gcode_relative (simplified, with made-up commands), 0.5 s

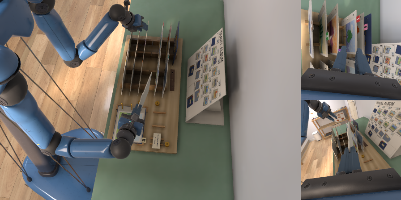R 470 -79 280, 22 95 -23, 96 -25 -10, 2. L 466 419 264, 48 42 -77, 88 -23 42, 24. Base. Camera 545 -805 1399, -2 57 -82, 100 4 0

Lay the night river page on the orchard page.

T1 G91 G1 X11.4 Y-16.8 Z-94.3 A14.6 B47.3 C10.0 S0.0
T2 G91 G1 X-55.3 Y109.3 Z-51.9 A7.3 B24.8 C11.1 S24.1
